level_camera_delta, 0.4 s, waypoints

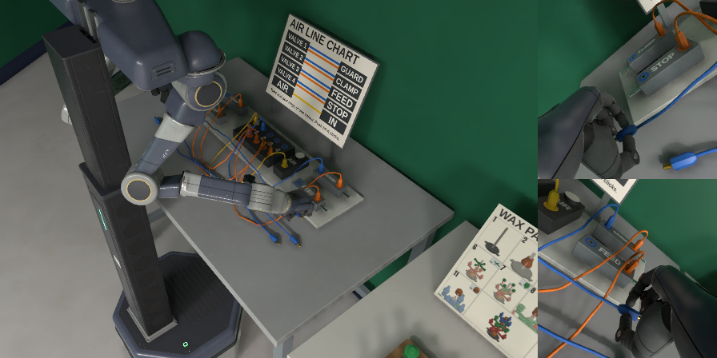R 100 1081 956, 14 98 12, 78 -18 61, 3, tips 18 35 106, 19 60 108, 7 45 63, -10 43 56, -22 42 51. L -332 1084 1512, 15 98 10, -78 18 -60, 3, tips 17 -33 106, 18 -59 108, 7 -44 69, -10 -41 62, -22 -39 56. Base. Camera 1980, 1 70 72, 100 -1 0

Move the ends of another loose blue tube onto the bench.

R493544493487500516497t500505498i500496498m500500500r500500500l500500500 L491544495488500516498t500499499i500502499m500500500r500500500l501500500 B500500500
